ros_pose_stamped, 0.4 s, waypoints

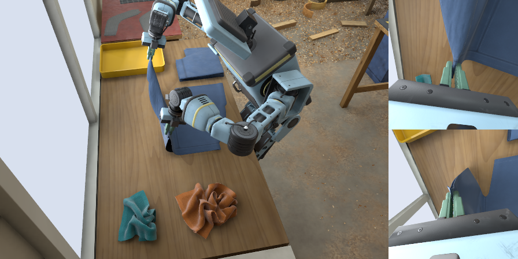R 466 -322 257, 29 -8 -95, -93 23 -30, 4. L 540 101 157, 29 -7 -95, -92 23 -30, 8. Base. Camera 814 970 1198, -28 -60 -75, -91 42 0
right_pose: {position: {x: 0.4662, y: -0.3224, z: 0.2566}, orientation: {x: -0.607, y: 0.780, z: -0.120, w: 0.091}}
right_gripper: {position: 0.0041}
left_pose: {position: {x: 0.5397, y: 0.1009, z: 0.1566}, orientation: {x: -0.607, y: 0.780, z: -0.120, w: 0.093}}
left_gripper: {position: 0.0084}
base: {forward: 0.0000, left: 0.0000, turn_left: 0.000}

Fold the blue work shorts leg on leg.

right_pose: {position: {x: 0.4144, y: -0.3093, z: 0.2684}, orientation: {x: -0.603, y: 0.776, z: -0.147, w: 0.114}}
right_gripper: {position: 0.0059}
left_pose: {position: {x: 0.5085, y: 0.1096, z: 0.1633}, orientation: {x: -0.604, y: 0.774, z: -0.152, w: 0.114}}
left_gripper: {position: 0.0043}
base: {forward: -0.0001, left: 0.0001, turn_left: 0.000}
